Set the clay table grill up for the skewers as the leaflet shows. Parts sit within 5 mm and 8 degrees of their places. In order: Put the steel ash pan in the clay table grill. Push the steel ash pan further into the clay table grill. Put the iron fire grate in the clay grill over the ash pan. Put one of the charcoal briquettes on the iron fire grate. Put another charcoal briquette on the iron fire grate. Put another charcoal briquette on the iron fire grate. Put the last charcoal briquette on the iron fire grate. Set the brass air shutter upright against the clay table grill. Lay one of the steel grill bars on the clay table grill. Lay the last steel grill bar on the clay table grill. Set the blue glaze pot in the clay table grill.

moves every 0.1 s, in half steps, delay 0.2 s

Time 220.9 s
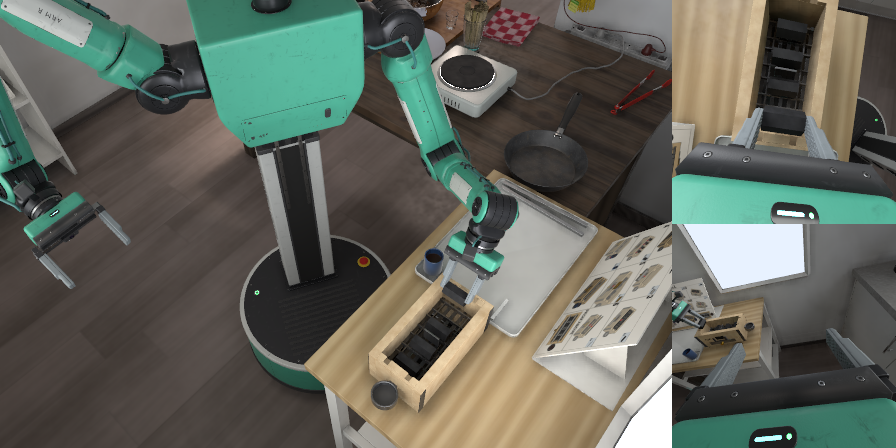C551 R383708397569540440434501425110e343600467 L551779416469589467426499567055e555771517

L502498504
hold
hold
L502512504
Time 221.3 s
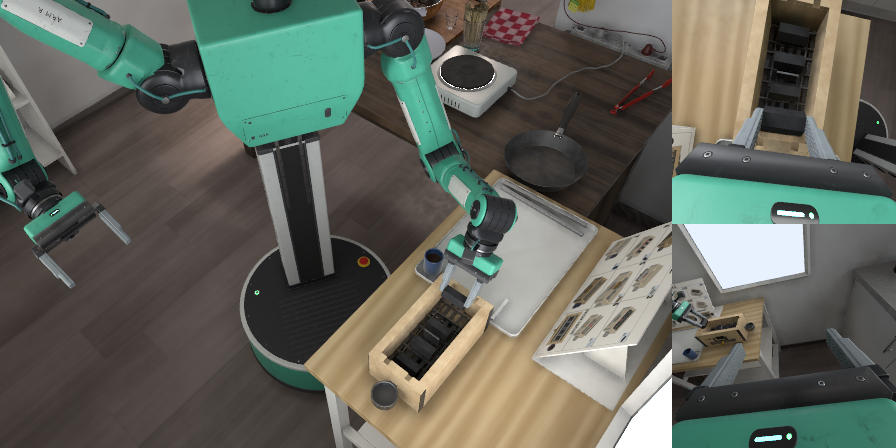C551 R383708397569540440434501425110e343600467 L551779416469589466426500567055e555772517

L504526504
L504542504
L502552504
L500556504
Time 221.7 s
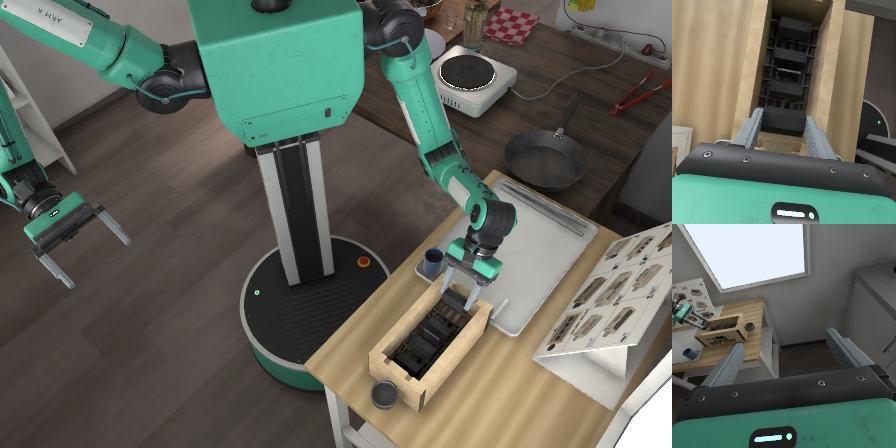C551 R383708397569540440434501425110e343600467 L552784416469589466426500567055e554772519

L500550502
L500538502
L502522502
L502510504
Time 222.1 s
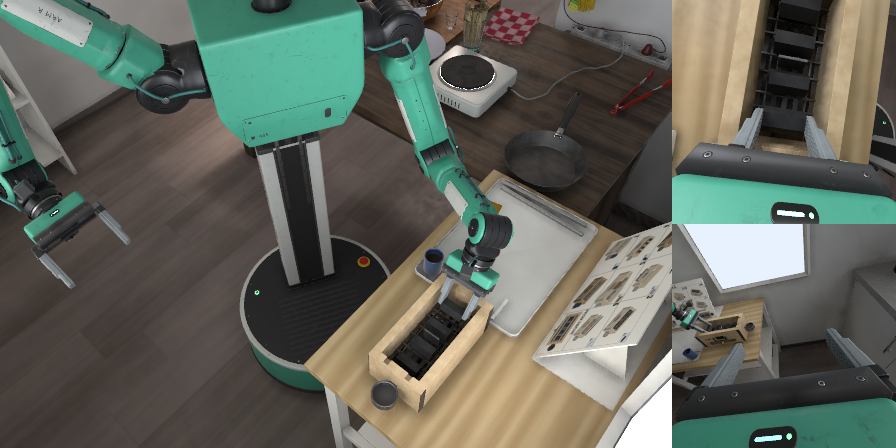C551 R383708397569540440434501425110e343600467 L552794416469589466426500567055e552773522

hold
L500500502
hold
L500500502500500500514
L500500502500500500507
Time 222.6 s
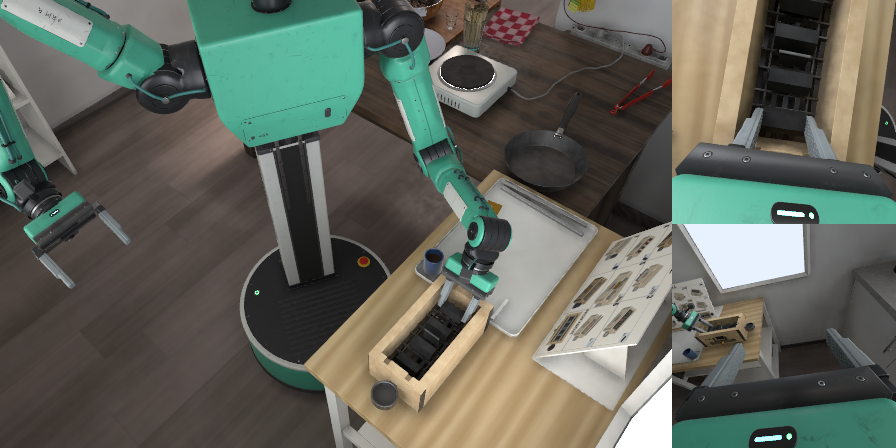C551 R383708397569540440434501425110e343600467 L552796417469589466426500567055e551773523

hold
hold
L502496502
L502480502
L502462502
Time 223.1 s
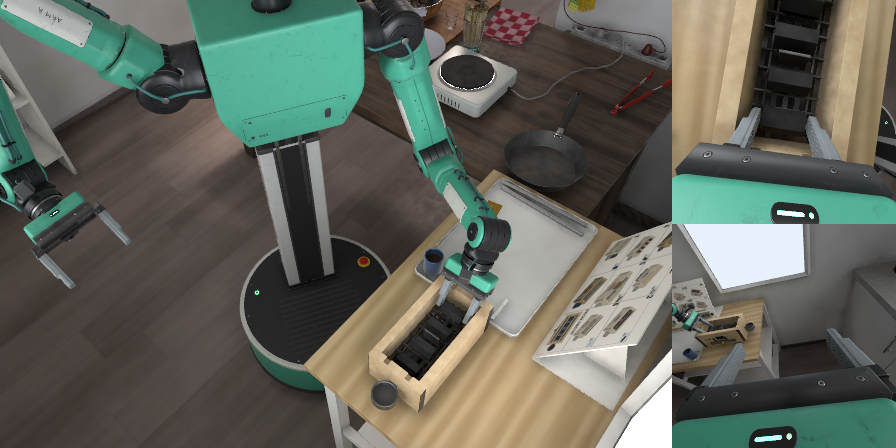C551 R383708397569540440434501425110e343600467 L552796417469589466426500567062e551773523

L500440502e518494484
L502426508500502500500
L515430538498512504500
L527448569498522508500e557480545
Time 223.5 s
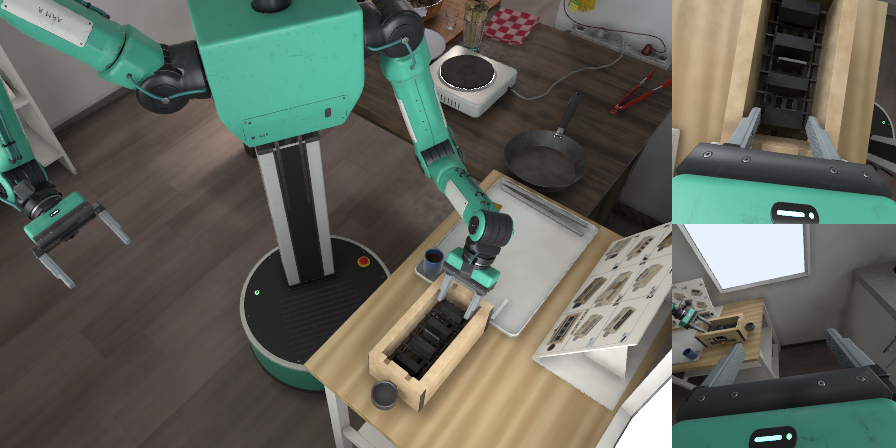C551 R383708397569540440434501425110e343600467 L552787417469589466426500567062e555772520

L536476595498530510500e582466582
L542496607498536510500e592450606
L542510611496538510500e570450607
L542514609496536510500
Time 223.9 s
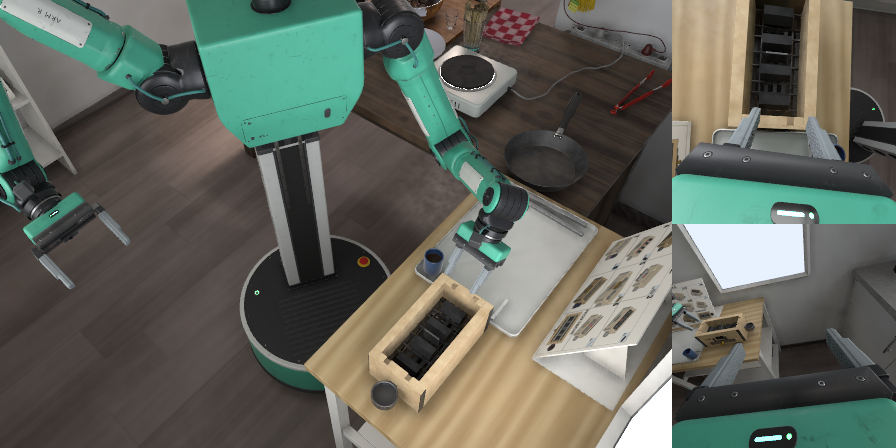C551 R383708397569540440434501425110e343600467 L558778431460587471438498578062e569766535

L540520607498536512500
L540522607498536512500e544442587
L540524605498536510500e546436583
L542526609498536510500e534440575
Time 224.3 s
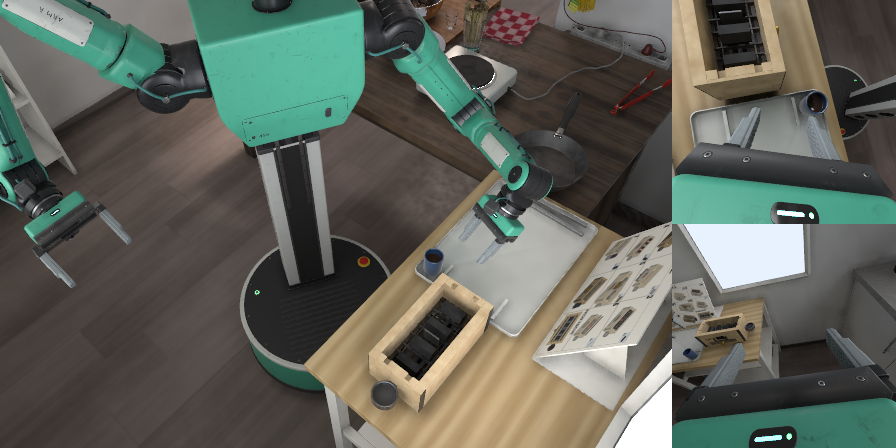C551 R383708397569540440434501425110e343600467 L567781453447582481461496592062e578756554

L542528607498536510500e535434567
L542530607496536510500e533434559
L540532605496536508500e525444548
L538534603498536510500e531438539
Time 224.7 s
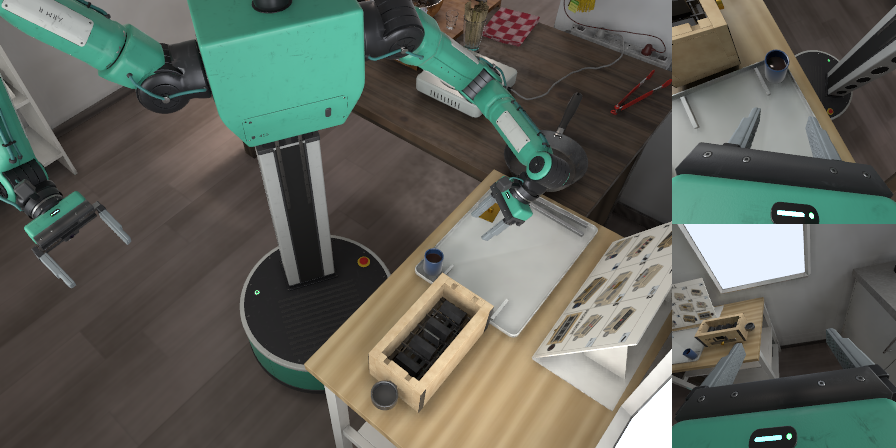C551 R384708397569540440434501425110e343600466 L576787476438578495487496599062e586742569

L538536597498536510500e533442527
L536538591498536508500e524458516
L527538573498532508500e524466504
L519532552498526506500e530466493
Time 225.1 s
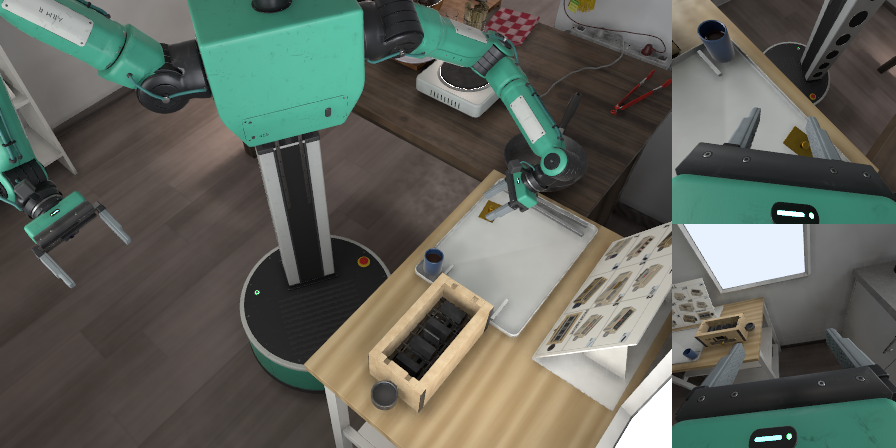C551 R384708397569540440434501425110e343601467 L585794496432573510513498599062e591731576

L509518526500516502500e522478492
L502506510e510492494
hold
L498498502500500500500
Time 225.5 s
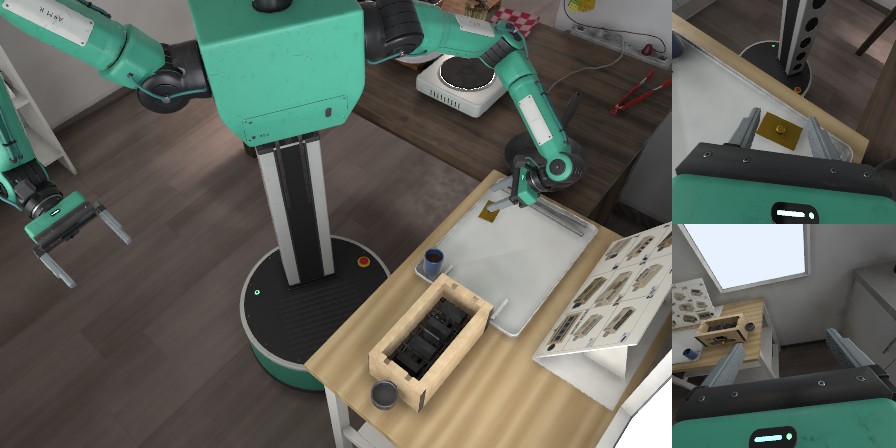C551 R384708397569540440434501425110e343600467 L589800505432570520528499596062e595727575

L498502502500500500464
L500518502500502500500
L500534500500504500500
L500538500
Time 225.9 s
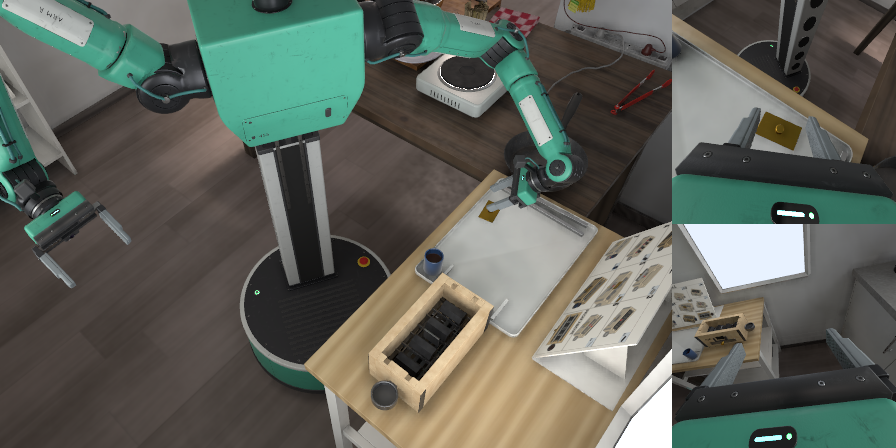C551 R384708397569540440434501425110e343600467 L589801506432570521528499596062e595727574

L500532500
L500524502500500498500
L498516502
hold
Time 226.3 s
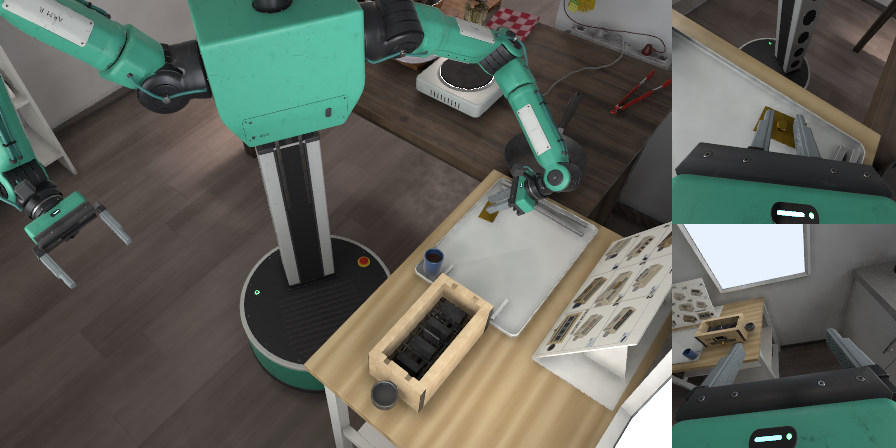C551 R384708397569540440434501425110e343600467 L589808505432570522530499595026e594731571

hold
L500500500
hold
L500498502500500500474
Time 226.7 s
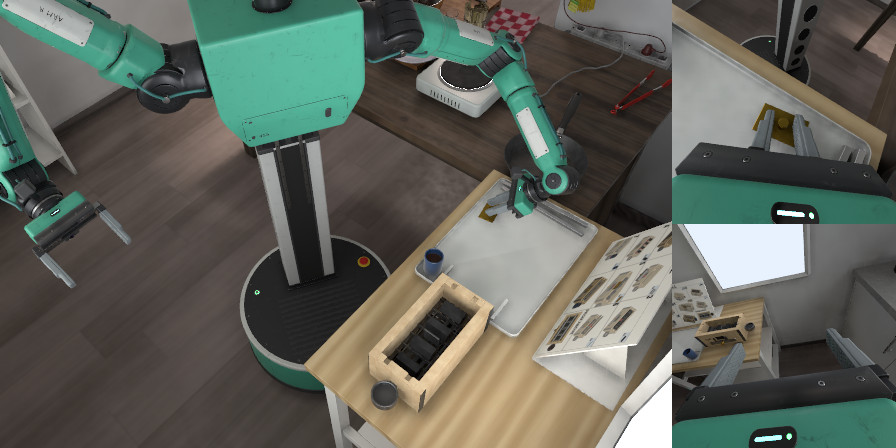C551 R384708397569540440434501425110e343600467 L589810505433571522530499595026e594732571

hold
L498498502
hold
L498496502
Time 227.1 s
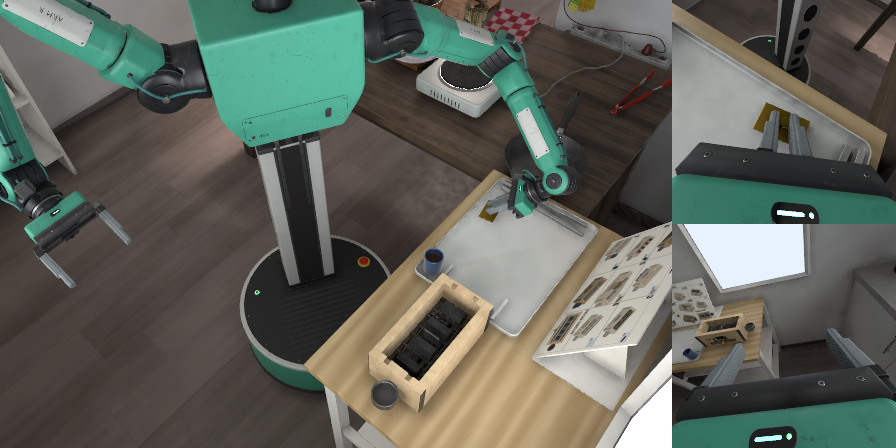C551 R384708397569540440434501425110e343600467 L589810505433571522530499595013e594732571

L498482502
L494464502498500498500
L476454500492502490500
L454454499488504480500
L434458483481504472500
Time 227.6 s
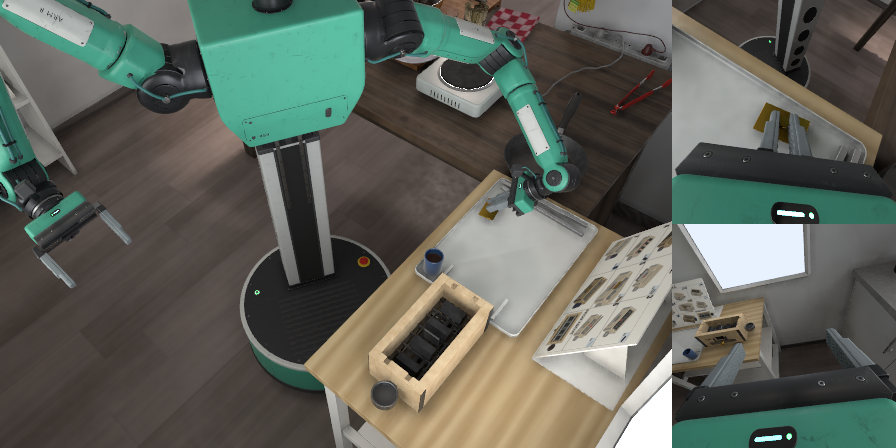C551 R384708397569540440434501425110e343600467 L588805505434572521530499595013e594728575

L423462464479504468500
L421468446479504468500
L423474436477504468500
L429478431477504470500
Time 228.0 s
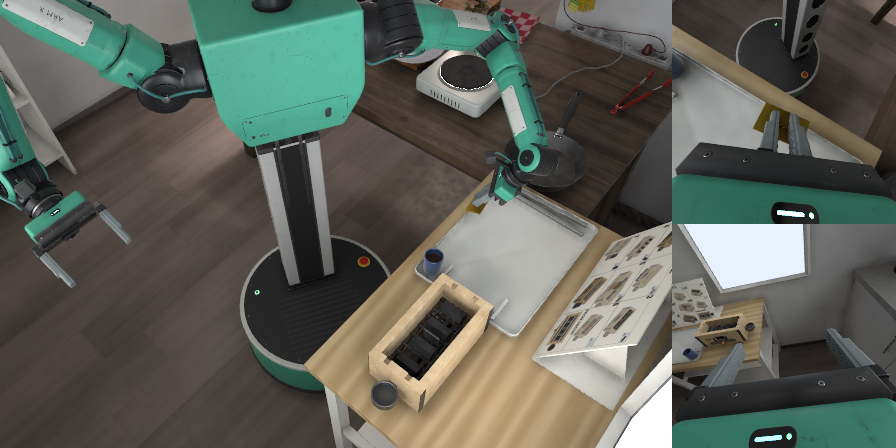C551 R384708397569540440434501425110e343600467 L574797500451586513534505594013e591725582

L429480429477506468500e489546468
L433482425477506468500
L432484423477504468500
L434484423479504468500
